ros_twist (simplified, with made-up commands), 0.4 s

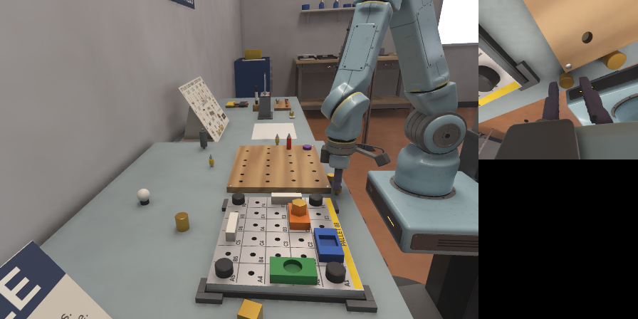R 338 163 19, 0 0 -100, -27 -96 0, 30. Base. Camera 489 820 359, 13 -92 -38, -99 -12 -5

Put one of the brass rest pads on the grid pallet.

twist: {linear: {x: -0.001, y: -0.007, z: -0.027}, angular: {x: 0.00, y: 0.00, z: 0.00}}
gripper: {position: 0.030}
cmd_vel: {linear: {x: 0.000, y: 0.000}, angular: {z: 0.000}}
